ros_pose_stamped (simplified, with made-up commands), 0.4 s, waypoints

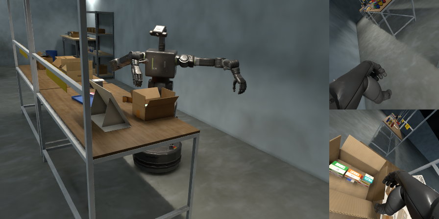R 610 -63 1017, 4 -5 -100, 84 55 1, 62, tips 15 8 124, 21 85 125, 4 85 125, -12 86 121, -28 88 110. L 408 693 979, -6 -5 -100, -76 -64 7, 40, tips 15 -19 124, 21 -74 126, 4 -75 125, -13 -75 121, -27 -77 109. Base. Camera 2499 446 1491, -93 -15 -32, -17 98 5
right_pose: {position: {x: 0.6102, y: -0.0626, z: 1.0173}, orientation: {x: 0.476, y: 0.879, z: -0.013, w: 0.032}}
right_gripper: {position: 0.0616}
right_thumb: {thumb_x: 0.0152, thumb_y: 0.0083, thumb_z: 0.1242}
right_index: {index_x: 0.0208, index_y: 0.0847, index_z: 0.1255}
right_middle: {middle_x: 0.0040, middle_y: 0.0851, middle_z: 0.1253}
right_ring: {ring_x: -0.0121, ring_y: 0.0857, ring_z: 0.1213}
right_little: {little_x: -0.0277, little_y: 0.0876, little_z: 0.1096}
left_pose: {position: {x: 0.4081, y: 0.6932, z: 0.9794}, orientation: {x: 0.906, y: -0.422, z: -0.016, w: 0.034}}
left_gripper: {position: 0.0399}
left_thumb: {thumb_x: 0.0146, thumb_y: -0.0195, thumb_z: 0.1242}
left_index: {index_x: 0.0212, index_y: -0.0742, index_z: 0.1256}
left_middle: {middle_x: 0.0036, middle_y: -0.0746, middle_z: 0.1250}
left_ring: {ring_x: -0.0127, ring_y: -0.0747, ring_z: 0.1214}
left_little: {little_x: -0.0274, little_y: -0.0770, little_z: 0.1087}
base: {forward: 0.0000, left: 0.0000, turn_left: 0.000}

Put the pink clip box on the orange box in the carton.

right_pose: {position: {x: 0.5344, y: -0.1926, z: 1.0090}, orientation: {x: 0.593, y: 0.805, z: -0.005, w: 0.000}}
right_gripper: {position: 0.0613}
right_thumb: {thumb_x: 0.0153, thumb_y: 0.0084, thumb_z: 0.1242}
right_index: {index_x: 0.0208, index_y: 0.0849, index_z: 0.1255}
right_middle: {middle_x: 0.0041, middle_y: 0.0849, middle_z: 0.1253}
right_ring: {ring_x: -0.0121, ring_y: 0.0856, ring_z: 0.1210}
left_pose: {position: {x: 0.4082, y: 0.6932, z: 0.9795}, orientation: {x: 0.906, y: -0.422, z: -0.016, w: 0.033}}
left_gripper: {position: 0.0403}
left_thumb: {thumb_x: 0.0146, thumb_y: -0.0190, thumb_z: 0.1242}
left_index: {index_x: 0.0212, index_y: -0.0741, index_z: 0.1256}
left_middle: {middle_x: 0.0036, middle_y: -0.0753, middle_z: 0.1248}
left_ring: {ring_x: -0.0128, ring_y: -0.0753, ring_z: 0.1219}
left_little: {little_x: -0.0271, little_y: -0.0768, little_z: 0.1092}
